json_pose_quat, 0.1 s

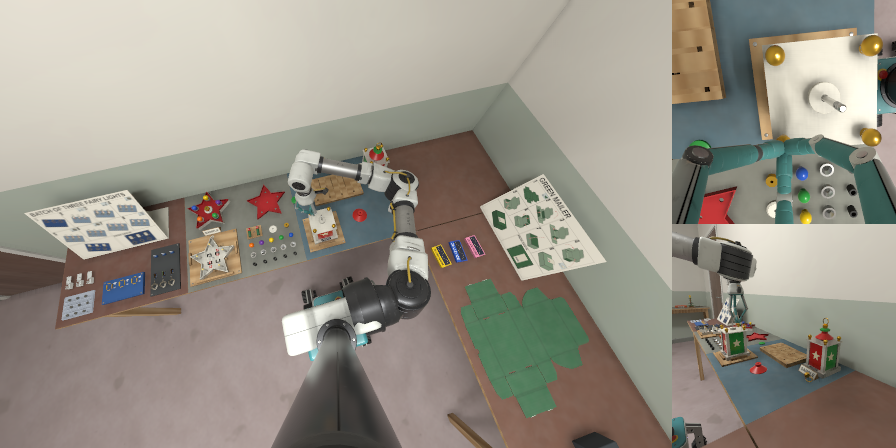R 483 -21 188, 0 0 -100, -81 59 0, 0, tips 0 -5 199, 5 2 200, -4 3 200. Base. Camera 38 -22 1141, 35 -10 -93, -28 -96 0
{"arm": {"position": [0.483, -0.021, 0.188], "rotation": [0.002, -0.453, 0.892, -0.001], "gripper": 0.000, "thumb": [0.000, -0.005, 0.199], "index": [0.005, 0.002, 0.200], "middle": [-0.004, 0.003, 0.200]}, "base": [0.000, 0.000, 0.000]}

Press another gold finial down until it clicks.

{"arm": {"position": [0.482, -0.023, 0.190], "thumb": [0.000, 0.002, 0.196], "index": [-0.005, -0.003, 0.196], "middle": [0.007, -0.004, 0.196]}}
